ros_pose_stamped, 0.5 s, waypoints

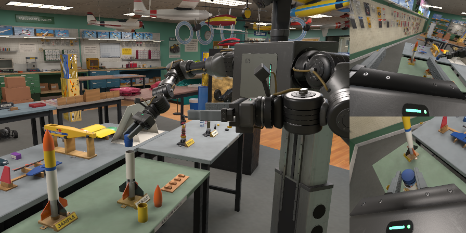R 550 -320 311, 77 25 -59, 31 -95 0, 33. L 481 313 537, 74 -67 -7, -67 -74 -4, 110. Base. Camera 747 910 668, -31 -93 -22, -95 32 0
right_pose: {position: {x: 0.5500, y: -0.3200, z: 0.3114}, orientation: {x: -0.881, y: -0.137, z: -0.447, w: 0.071}}
right_gripper: {position: 0.0331}
left_pose: {position: {x: 0.4815, y: 0.3131, z: 0.5374}, orientation: {x: 0.677, y: -0.276, z: 0.641, w: 0.234}}
left_gripper: {position: 0.1100}
base: {forward: 0.0000, left: 0.0000, turn_left: 0.000}

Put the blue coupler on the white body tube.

right_pose: {position: {x: 0.5492, y: -0.3101, z: 0.3002}, orientation: {x: -0.880, y: -0.147, z: -0.445, w: 0.076}}
right_gripper: {position: 0.0238}
left_pose: {position: {x: 0.4817, y: 0.3129, z: 0.5374}, orientation: {x: 0.677, y: -0.276, z: 0.641, w: 0.234}}
